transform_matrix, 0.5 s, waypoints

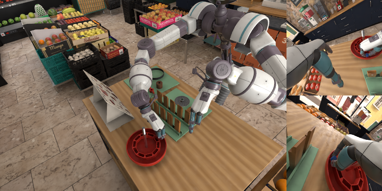R 801 222 932, 0 13 -99, 8 99 13, 3, tips 20 42 152, 25 75 155, 9 56 79. L 683 374 1134, 1 0 -100, -92 -39 -1, 85, tips 21 14 152, 22 -129 153, 8 -54 93. Base. Camera 1136 698 1806, -36 -64 -68, -82 56 -10
right matrix: -0.997 0.083 -0.004 0.801 0.082 0.988 0.130 0.222 0.015 0.129 -0.991 0.932; gripper: 0.003; thumb: 0.020 0.042 0.152; index: 0.025 0.075 0.155; middle: 0.009 0.056 0.079
left matrix: 0.386 -0.922 0.014 0.683 -0.922 -0.386 0.000 0.374 0.006 -0.013 -1.000 1.134; gripper: 0.085; thumb: 0.021 0.014 0.152; index: 0.022 -0.129 0.153; middle: 0.008 -0.054 0.093
base: 0.000 0.000 0.000

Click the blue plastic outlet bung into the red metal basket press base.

right matrix: -0.996 0.084 -0.003 0.800 0.083 0.989 0.121 0.224 0.013 0.120 -0.993 0.940; gripper: 0.000; thumb: 0.023 0.064 0.144; index: 0.028 0.052 0.146
left matrix: 0.386 -0.922 0.014 0.683 -0.922 -0.386 0.000 0.374 0.006 -0.012 -1.000 1.134; index: 0.023 -0.130 0.153
